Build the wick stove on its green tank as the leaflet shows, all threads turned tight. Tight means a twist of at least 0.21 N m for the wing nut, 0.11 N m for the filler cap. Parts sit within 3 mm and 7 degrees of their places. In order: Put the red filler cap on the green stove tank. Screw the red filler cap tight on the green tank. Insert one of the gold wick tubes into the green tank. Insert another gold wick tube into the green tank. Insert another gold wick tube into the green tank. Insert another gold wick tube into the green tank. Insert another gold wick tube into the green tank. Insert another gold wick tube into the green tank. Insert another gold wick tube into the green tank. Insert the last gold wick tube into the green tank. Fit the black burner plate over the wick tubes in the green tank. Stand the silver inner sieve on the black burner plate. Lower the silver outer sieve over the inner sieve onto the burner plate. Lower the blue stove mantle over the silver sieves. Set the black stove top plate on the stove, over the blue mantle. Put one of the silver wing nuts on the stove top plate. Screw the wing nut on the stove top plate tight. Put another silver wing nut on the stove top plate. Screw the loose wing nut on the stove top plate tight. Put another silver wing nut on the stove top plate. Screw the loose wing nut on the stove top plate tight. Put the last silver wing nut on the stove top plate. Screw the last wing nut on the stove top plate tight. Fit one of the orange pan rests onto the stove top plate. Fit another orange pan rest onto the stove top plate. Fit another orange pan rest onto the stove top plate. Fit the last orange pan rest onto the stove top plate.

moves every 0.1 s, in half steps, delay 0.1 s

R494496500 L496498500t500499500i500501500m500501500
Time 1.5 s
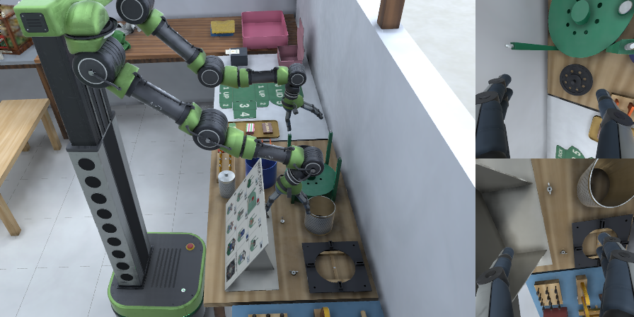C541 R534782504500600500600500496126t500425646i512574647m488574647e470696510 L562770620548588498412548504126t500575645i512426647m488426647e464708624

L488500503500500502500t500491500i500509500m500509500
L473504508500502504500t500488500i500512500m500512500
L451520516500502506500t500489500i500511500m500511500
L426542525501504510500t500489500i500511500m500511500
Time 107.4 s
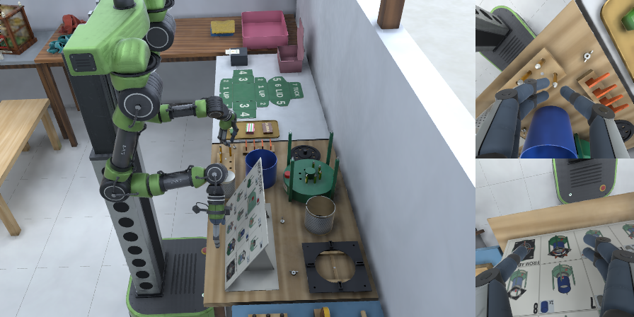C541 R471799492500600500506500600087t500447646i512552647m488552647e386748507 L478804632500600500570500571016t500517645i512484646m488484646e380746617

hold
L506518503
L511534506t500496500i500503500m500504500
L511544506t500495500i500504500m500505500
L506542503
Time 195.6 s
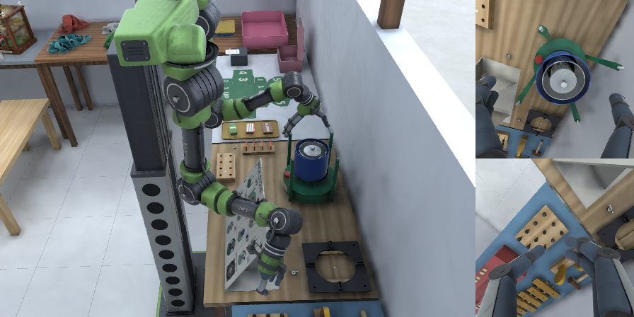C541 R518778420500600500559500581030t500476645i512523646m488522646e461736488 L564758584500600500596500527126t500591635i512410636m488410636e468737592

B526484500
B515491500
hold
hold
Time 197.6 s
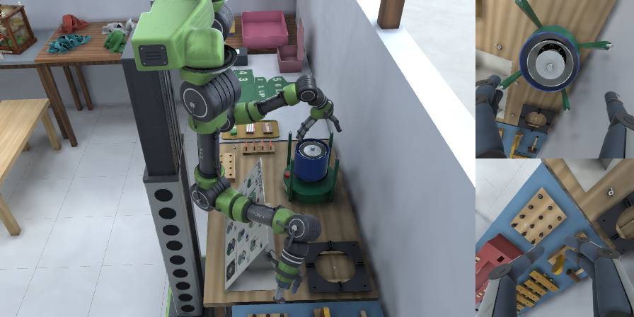C541 R525777416500600500559500581030t500476645i512523646m488522646e469736483 L571757580500600500596500527126t500581642i512419643m488419643e476737587

Lm500507504
hold
hold
R510496512500502500500 L500496484500502500500
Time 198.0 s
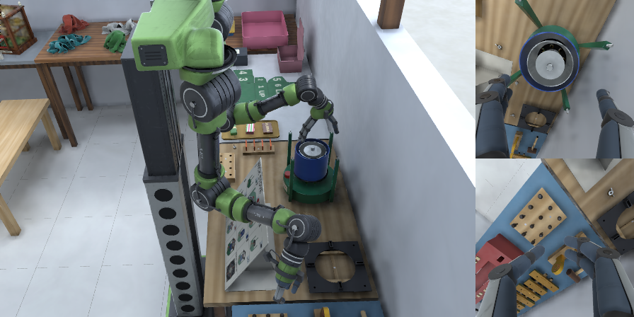C541 R525777416500600500559500581030t500476645i512523646m488522646e469736483 L571758580500600500596500527126t500576645i512426647m488426646e476737587

R527496524500504498500 L505496462500506498500t500495500i500505500m500505500
R551512542501508496500 L512512429502512498500t500487500i500512500m500512500
R571534555501512494500 L516534403502516498500m500512500
R584554564503516492500 L518556389502520498500t500488500i500510500m500511500
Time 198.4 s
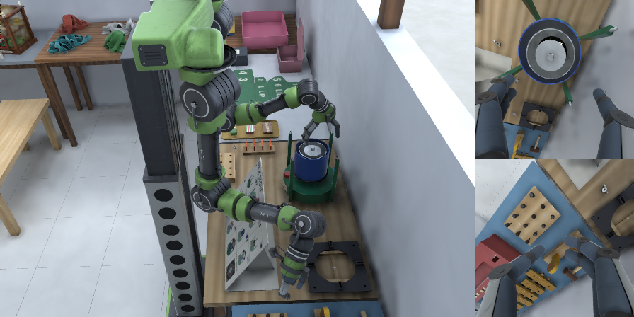C541 R531778421501600500561499579030t500476645i512523646m488522646e470736482 L573758572500600501597499523116t500567646i512434647m488434647e478737587

R589564567503518492500 L517568383500522498500t500488500i500511500m500511500
R587570567505520491500 L514574385498522500500t500488500i500511500m500512500
R587572567505520491500 L510578386498522500500t500488500i500511500m500511500
R585574567506522489500 L508580388496520499500t500488500i500511500m500511500
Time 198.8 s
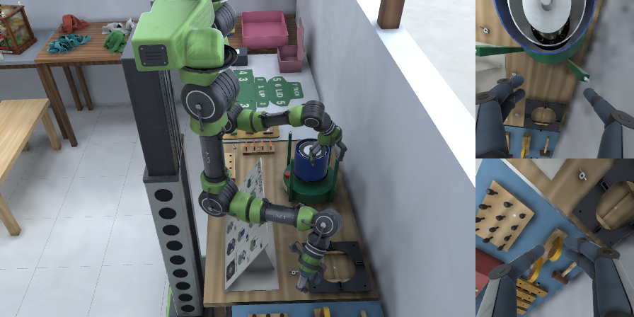C541 R549792434506600502571495570030t500476645i512523646m488522646e477737477 L576772549501600501600499508086t500551646i512448647m488449647e482736583

R586576565506524489500 L506584390496520499500t500488500i500511500m500512500
R586578565505526491500 L504586389496518499500t500488500i500511500m500512500
R586576565505528493500 L503588391498518500500t500488500i500511500m500512500
R588572563503532496500 L503588393498518502500t500488500i500512500m500512500
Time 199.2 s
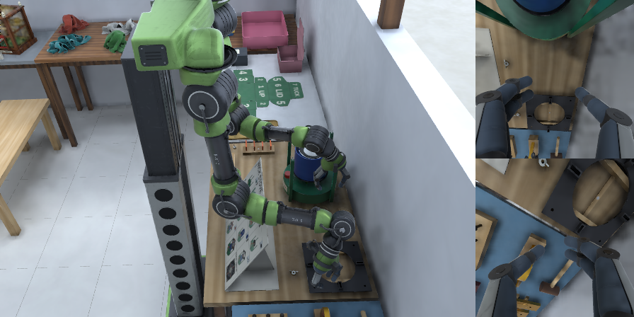C541 R565805445511599503580489559030t500476645i512523646m488522646e489736474 L578787530501600500600499497059t500537646i512461647m488463647e488735578

R584566560502534502500 L501590395498516502500t500488500i500512500m500512500
R566548548501532510500 L499590395498514500500t500495500i500513500m500511500
R544530534500526516500 L496590398498514500500t500495500i500506500m500506500
R520516517497518518500 L497584409498512500500t500496500i500506500m500504500
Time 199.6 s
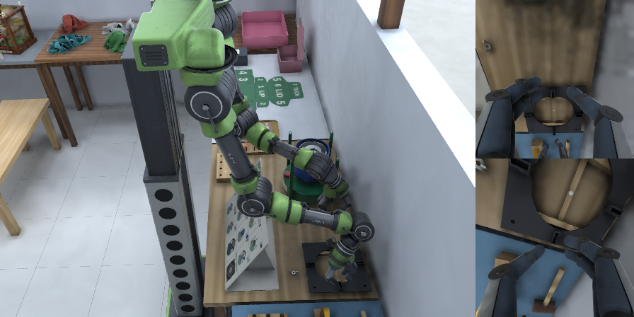C541 R577815454507600501590493542030t500476645i512523646m488522646e507731473 L578803511500600500599500488036t500528646i512474647m488475647e496732568

R507512507498510516500 L497576423498508500500t500493499i500504499m500504499
L496562445t500498500i500503500m500501500
R498502502 L495546465500504500500
L496526483
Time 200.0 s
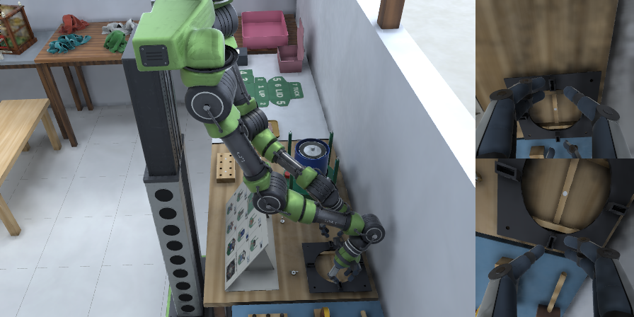C541 R578817455500600500592500538030t500476645i512523646m488522646e515729472 L578815500500600500599500484029t500523645i512477647m488477646e502728560

hold
L498502502
hold
R498498502
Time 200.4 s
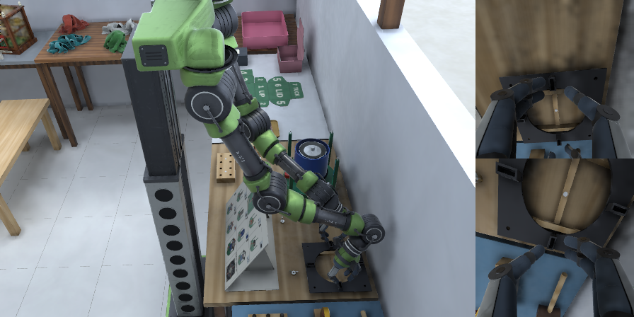C541 R578817455500600500592500538030t500476645i512523646m488522646e515728472 L578817499499600500599501483030t500524646i512477647m488477647e504727557

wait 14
R497496504
hold
hold
hold
R492516501500502500500 L494516499498500498500
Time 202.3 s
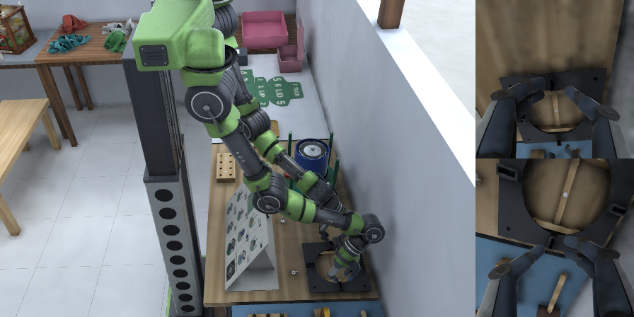C541 R578817455500600500592500538030t500476645i512523646m488522646e514729472 L578817499499600500599501483030t500524646i512477647m488477647e504727557

R486534502500504500500t500503500i500497500m500496500 L488534498t500495500i500505500m500504500
R486544500t500504500i500496500 L488544498i500506500m500505500
R492542501500502500500m500495500 L492540501t500495500i500506500m500505500
R498526502t500504500i500496500m500495500 L498526502t500495500i500506500m500505500
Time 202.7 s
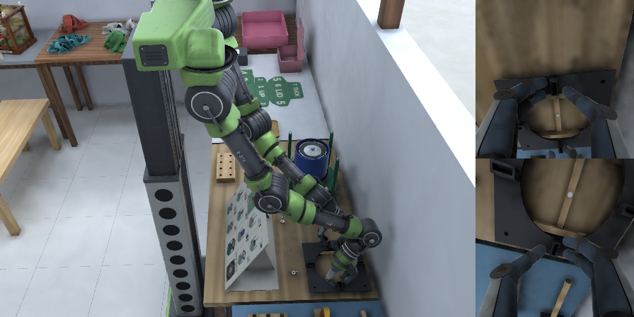C541 R576823455500600500593500537024t500478645i512520646m488520646e516728472 L576823498500600500599500483022t500520646i512481647m488480647e505726556

R498512502t500504500i500496500m500495500 L498512502t500495500i500506500m500505500
Rt500504500i500496500m500496500 Lt500495500i500506500m500505500
Rt500504500i500496500m500496500 L497502504t500495500i500501500m500505500
Rt500504500i500496500m500496500 Lt500499500m500505500
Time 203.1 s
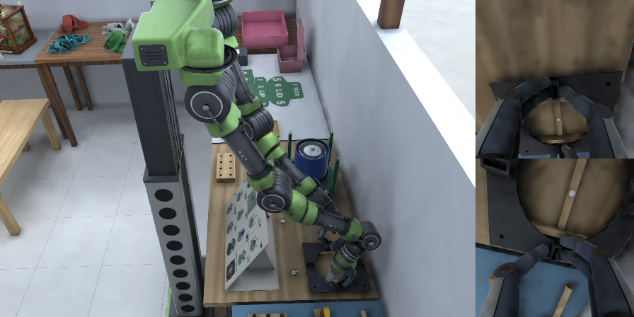C541 R576825455500600500593500537015t500483645i512515646m488514646e518727472 L576825498500600500599500483012t500515646i512485647m488486647e507724554

Rt500504500i500496500m500496500 Li500500499m500506500
Rt500504500i500496500m500501500 Lm500506499
Rt500504500i500496500 Lt500494498i500506498m500504498
Rt500501500i500496500 Lt500485494i500513496m500510496
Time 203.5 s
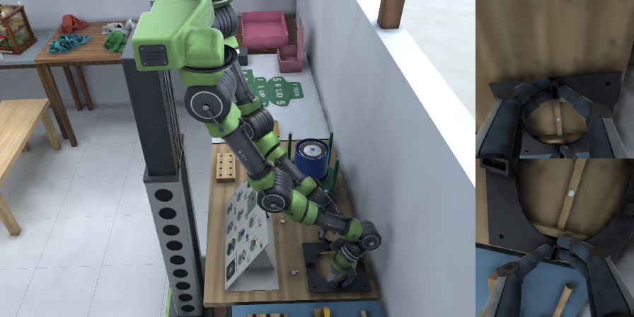C541 R576825455500600500593500537009t500487645i512512647m488513646e518727472 L576825498500600500599500483011t500514646i512484647m488489647e507724554

R498500502t500498500i500495500 L497500504t500477489i500518493m500516493
R500488502i500495500 L497488504t500477488i500519492m500517492
R498476502i500494500 L497476504
R498464502t500503499i500497498m500498499 L500466502
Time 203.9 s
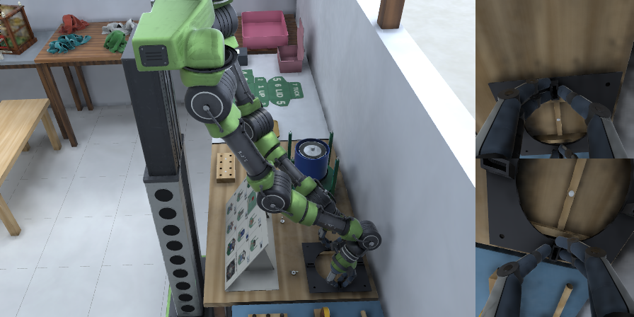C541 R576825455500600500593500537009t500485645i512509647m488514646e518727472 L576825498500600500599500483008t500512645i512486646m488490647e506724554

R496464501t500510497i500492496m500493498 L497464504
R496474501t500516493i500489494m500488496 L498472502
Rt500519490i500486493m500485494
Rt500516491i500487493m500487494 L500490500
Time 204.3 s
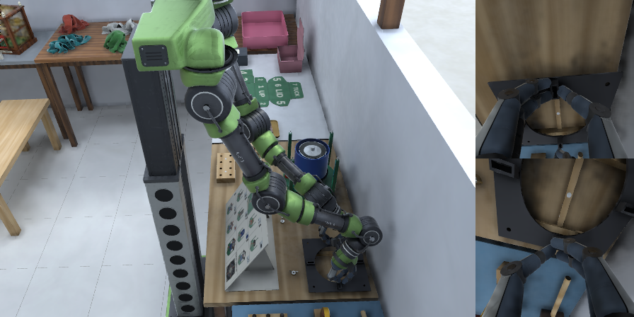C541 R576819455500600500593500537000t500495642i512502644m488507644e514729472 L576820499500600500599500483007t500513645i512486646m488490647e504727557

Rt500496505i500502503m500502504
Rm500503504
Rt500487504i500513502m500511503
Rt500481502i500518501m500517501 L498504502
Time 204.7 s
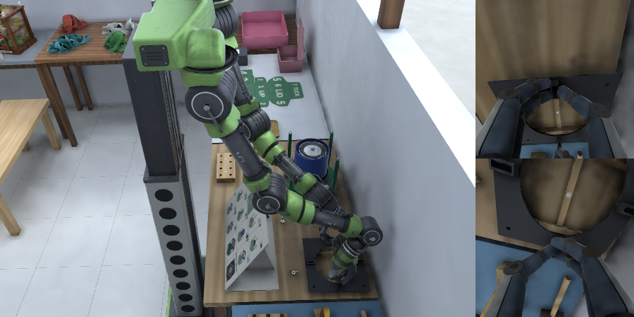C541 R577819455500600500593500537000t500492645i512505647m488508646e514729472 L576819498500600500599500483007t500512645i512486646m488490647e504727557

Rt500484500i500518500 L498510502i500517493m500518491
R498496502500506500500t500490500 L498516502
R500496500500512500500 L498518502
R500496498500520500500i500502500 L498518502
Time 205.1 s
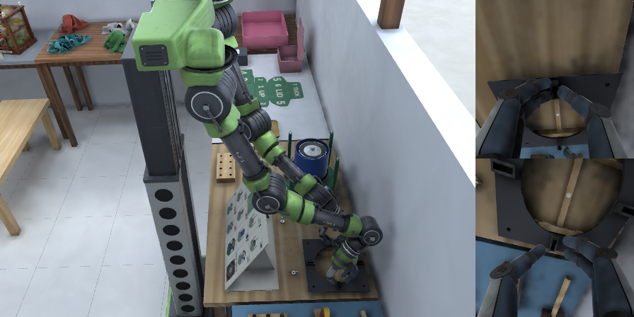C541 R576819455500600500594500535028t500476645i512522647m488522647e514729472 L576822498500600500599500483007t500512645i512486646m488490646e505726556

R500496498500522500500 L498518502t500483492i500513495m500513494
R500494498500520500500 L498512502t500494498i500505499m500505499
R500494498500516500500 Lt500501500i500499500m500499500
Lt500502500i500498500m500498500
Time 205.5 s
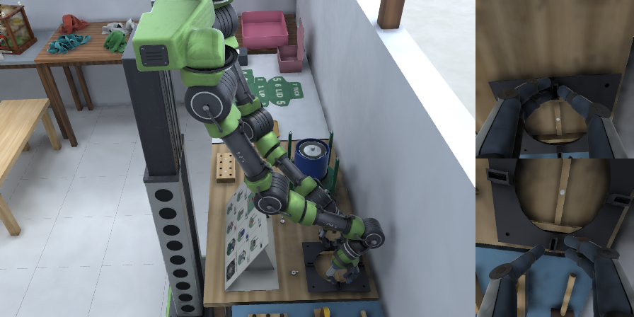C541 R577819454500600500597500522030t500476645i512523647m488523647e516728471 L576825498500600500599500483010t500513645i512485647m488489647e506725554

Lt500503499i500497499m500497499
Lt500504500i500496500m500496500
Lt500510500i500492500m500490500
Lt500508500i500495500
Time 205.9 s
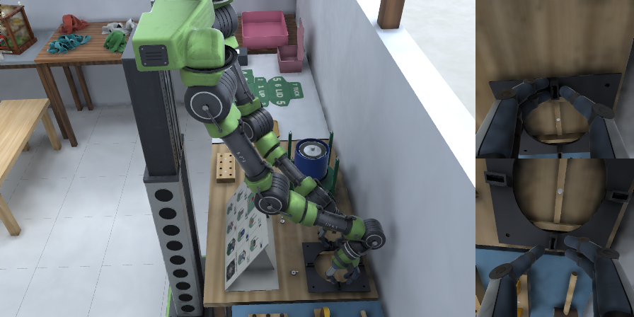C541 R577819454500600500598500521030t500476645i512523647m488523647e516728471 L576825498500600500599500483019t500519645i512481647m488484646e506725554

hold
Lt500502500i500499500
hold
hold
R493512503498504498500
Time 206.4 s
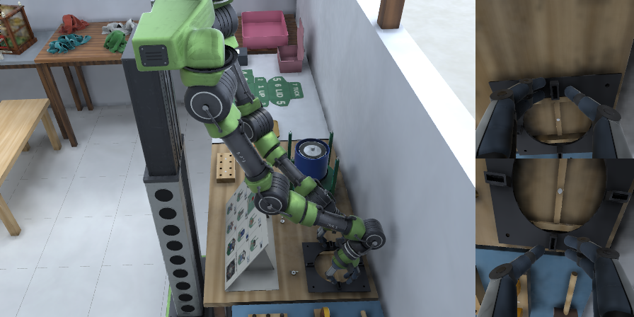C541 R577819454500600500598500521030t500476645i512523647m488523647e516728471 L576825498500600500599500483030t500524645i512477646m488477647e506725554

R490526503498506498500t500504500i500496500m500495500 Lt500496500i500504500m500504500
R490536503t500505500i500495500m500494500 L500500502500504500500i500505500m500505500
R494534501t500505500i500495500 L500504502500506500500t500496500
R496522501t500505500i500495500m500494500 Lt500496500i500505500m500505500
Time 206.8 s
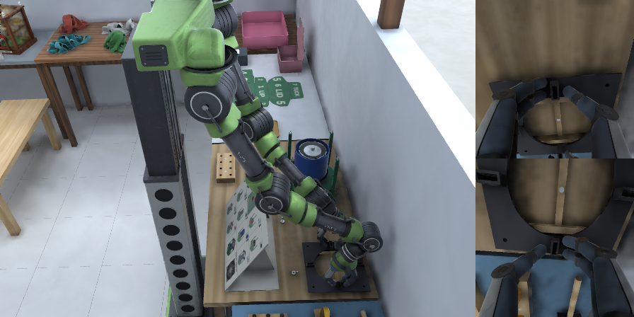C541 R576824454500600500598500518021t500480645i512519647m488518647e518727470 L576825498500600500598500481022t500521645i512481646m488481646e507724554

R498510502t500505500i500495500m500494500 Lt500496500i500505500m500505500
Rt500505500i500495500m500494500 Lt500496500
Rt500505500i500498500m500494500 Lt500496500i500499500m500505500
Rt500505500i500500499m500494500 Lt500496500i500499500m500505500
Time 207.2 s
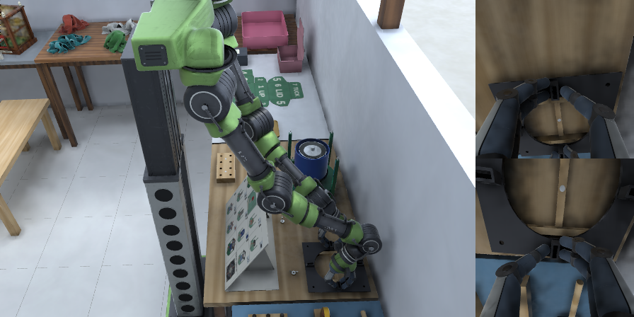C541 R576825454501600500598499518012t500485645i512516647m488512647e519726470 L576825498500600500598500480014t500516645i512484647m488486646e507724554

Rt500502500m500499500 Lt500496500m500505500
Rt500508497i500492498m500493497 Lt500496500m500500501
Rt500516492i500486495m500487494 Lt500500499m500501500
Rt500522488i500481493m500481491 Lt500492497i500507498m500507497
Lt500484492i500514495m500514494
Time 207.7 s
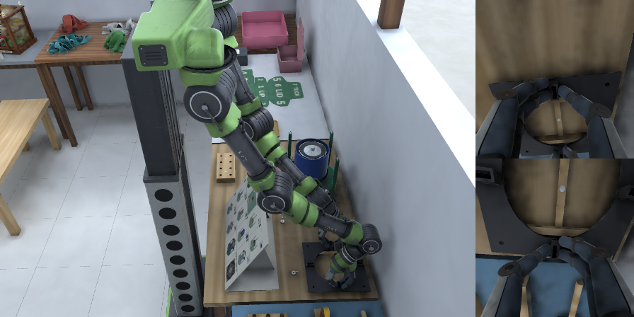C541 R576825454501600500598499518008t500488645i512514646m488511646e519726470 L577825498500600500598500480012t500514645i512483647m488487647e507724554

Lt500479489i500518493m500518492
R498498502 L498498502
R498488502 L498486502
R498474502 L498474502
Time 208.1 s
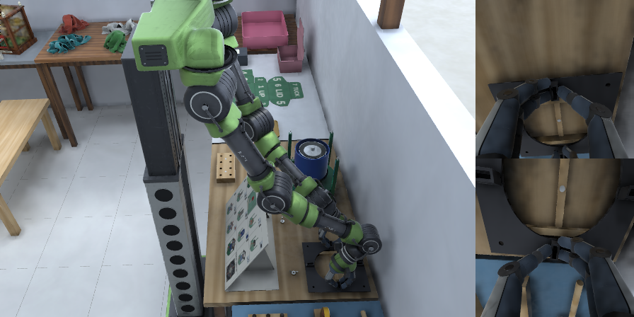C541 R576825454501600500598499518007t500488644i512514646m488511646e518727470 L577825498500600500598500480007t500512644i512485646m488489646e507724554

R498464500 L498464500t500482491i500514494m500516493
R496462501t500518491i500485494m500484493 L498464502t500480490i500516494m500517492
R496474501t500514494i500488496m500487495 L496474501t500486494i500511496m500513495
R498484502 Lt500487494m500512495
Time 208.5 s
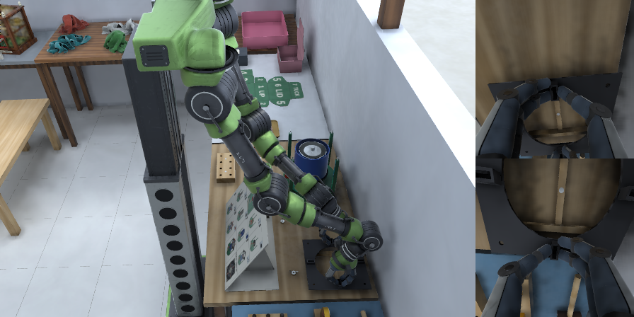C541 R576820454501600500598499518007t500488644i512514646m488511646e515728471 L577820498500600500598500480007t500512644i512485646m488489646e504726557

Rt500515493i500487495m500486494 L498492502t500486494m500513495
Rt500517492i500485494m500484493 L500494502t500483492i500513495m500515494
Rt500519490i500483493m500483492 Lt500481491i500515494m500517493
Rt500520489i500482492m500482491 Lt500480490i500516494m500517492
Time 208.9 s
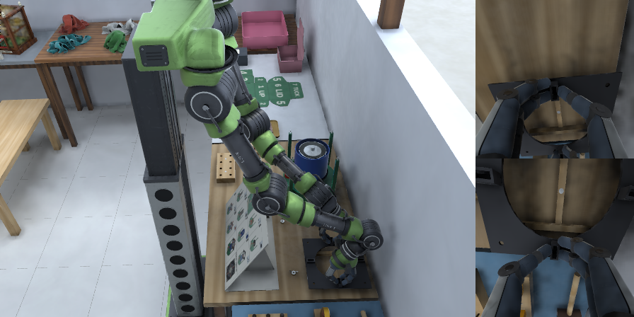C541 R576820454501600500598500518007t500488645i512513646m488511646e514729471 L577819498500600500598500480008t500512644i512485646m488489646e503727558

R498494502i500483492
hold
hold
hold
hold
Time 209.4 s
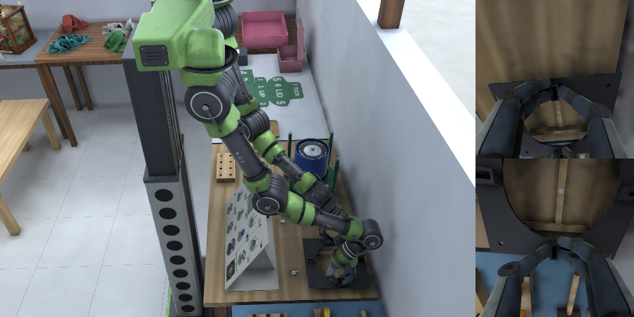C541 R576819454501600500598499518007t500488644i512513646m488510646e514729471 L576819498500600500598500480007t500512644i512486646m488489646e503727558

R499490504500496498500 L491490505500496498500
R499482506499492496500 L483484508499490494500
R500480512497482492500 L470486512497482490500
R500482516498474488500 L459490516496472487500
R505480523496464487500 L451490517496464487500
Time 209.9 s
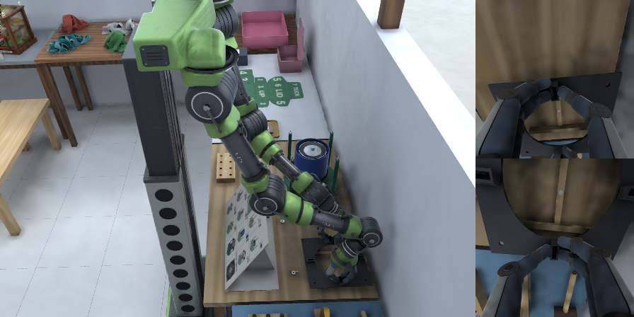C541 R577817455504600499597496525007t500488644i512513646m488510646e510731472 L574818499504600499599496487007t500512644i512486646m488489646e498730561

R508476527494458487500 L445488516494458487500
R510464528492454489500 L444480510493454489500
R511452524489454490500 L445472502491454491500
R507438505489460494500 L452458485489460492500
